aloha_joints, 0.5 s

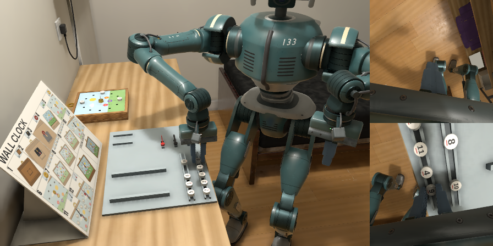R joints 97 32 -109 105 -88 74 35, 430 -110 32, 0 0 -100, 60 -80 0, 18. L joints 96 59 -86 111 97 -97 -132, 421 260 148, -1 0 -100, -8 -100 0, 0. Torso joints 321. Base. Camera 1197 288 690, -74 -43 -52, -48 87 -3
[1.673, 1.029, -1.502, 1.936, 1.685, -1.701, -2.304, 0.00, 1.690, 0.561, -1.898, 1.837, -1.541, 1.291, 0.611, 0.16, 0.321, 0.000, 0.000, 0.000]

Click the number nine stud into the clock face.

[1.672, 1.029, -1.502, 1.938, 1.684, -1.700, -2.303, 0.00, 1.774, 0.616, -1.871, 1.880, -1.467, 1.349, 0.583, 0.00, 0.322, 0.000, 0.000, 0.000]
